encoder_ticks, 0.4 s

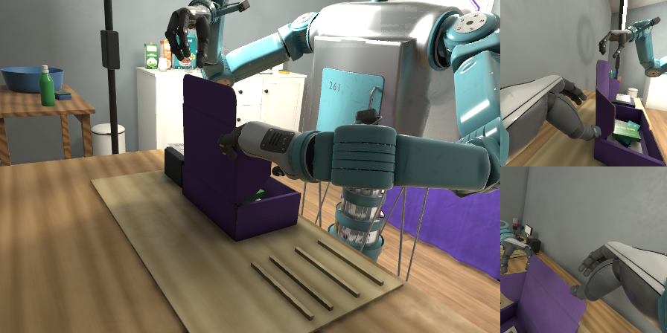R joints 63 30 -31 117 53 -74 41, 545 -67 333, 17 51 -84, 87 32 37, 32, tips 15 23 125, 21 70 125, 4 70 125. L joints 54 37 -31 68 119 -77 -30, 543 177 193, -35 -71 -61, -67 65 -36, 61, tips 15 -9 124, 21 -85 125, 4 -85 125. Torso joints 262. Base. Camera 879 631 383, -55 -77 -34, -83 56 8
2767,2392,1690,3377,2655,1205,2517,32,15,23,125,21,70,125,4,70,125,2668,2466,1698,2822,3397,1173,1708,61,15,-9,124,21,-85,125,4,-85,125,262,0,0,2048

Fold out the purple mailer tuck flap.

2859,2270,1600,3322,2504,1030,2733,32,15,23,125,21,71,126,4,70,125,2668,2466,1698,2821,3397,1173,1708,61,15,-9,124,21,-85,125,4,-85,126,262,0,0,2048
